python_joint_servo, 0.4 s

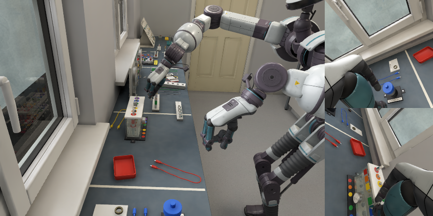R joints 124 26 -112 96 64 -37 25, 810 58 189, 28 -12 -95, 54 84 5, 0, tips 21 43 153, 24 70 155, 9 55 84. L joints 107 105 -77 120 70 -65 42, 525 626 308, 0 1 -100, -93 -38 0, 15, tips 22 -34 153, 23 -83 155, 9 -54 93. Torso joints 472. Base. Camera 643 1279 777, 8 -88 -48, -99 -11 4
right.servo_j([2.157, 0.460, -1.961, 1.668, 1.109, -0.647, 0.433])
right.gripper.move(0.000)
right.move_thumb(0.021, 0.043, 0.153)
right.move_index(0.024, 0.070, 0.155)
right.move_middle(0.009, 0.055, 0.084)
left.servo_j([1.861, 1.831, -1.349, 2.094, 1.225, -1.139, 0.735])
left.gripper.move(0.015)
left.move_thumb(0.022, -0.034, 0.153)
left.move_index(0.023, -0.083, 0.155)
left.move_middle(0.009, -0.054, 0.093)
torso.move(0.472)
base.move(0.000, 0.000, 0.000)

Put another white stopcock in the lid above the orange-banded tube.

right.servo_j([2.150, 0.278, -1.926, 1.435, 1.250, -0.651, 0.325])
right.gripper.move(0.001)
right.move_thumb(0.021, 0.048, 0.151)
right.move_index(0.025, 0.064, 0.154)
right.move_middle(0.009, 0.055, 0.083)
left.servo_j([1.861, 1.831, -1.350, 2.095, 1.225, -1.137, 0.736])
left.gripper.move(0.014)
left.move_thumb(0.021, -0.033, 0.153)
